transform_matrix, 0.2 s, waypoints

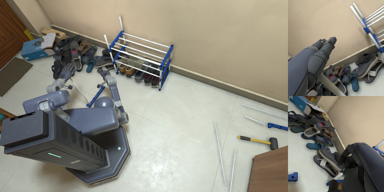R 540 -201 353, 33 9 -94, 90 27 34, 20, tips 17 23 106, 17 71 107, 7 44 74, -10 40 66, -21 39 60. L 535 27 489, 44 -20 -87, -79 38 -48, 29, tips 56 -104 74, 27 -143 97, 4 -153 102, -18 -145 97, -40 -123 85. Base. Camera -404 -361 1586, 47 -9 -88, -28 -96 -5
right matrix: -0.289 0.898 0.332 0.540 0.957 0.274 0.095 -0.201 -0.006 0.345 -0.939 0.353; gripper: 0.020; thumb: 0.017 0.023 0.106; index: 0.017 0.071 0.107; middle: 0.007 0.044 0.074; ring: -0.010 0.040 0.066; little: -0.021 0.039 0.060
left matrix: -0.433 -0.788 0.439 0.535 -0.902 0.381 -0.205 0.027 -0.006 -0.484 -0.875 0.489; gripper: 0.029; thumb: 0.056 -0.104 0.074; index: 0.027 -0.143 0.097; middle: 0.004 -0.153 0.102; ring: -0.018 -0.145 0.097; little: -0.040 -0.123 0.085
base: 0.000 0.000 0.000

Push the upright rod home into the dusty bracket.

right matrix: -0.289 0.899 0.328 0.541 0.957 0.274 0.094 -0.201 -0.005 0.341 -0.940 0.351; thumb: 0.017 0.023 0.107; middle: 0.007 0.043 0.073
left matrix: -0.439 -0.791 0.426 0.538 -0.899 0.390 -0.201 0.027 -0.007 -0.471 -0.882 0.460; ring: -0.018 -0.145 0.098; little: -0.040 -0.122 0.086
base: 0.000 0.001 0.001
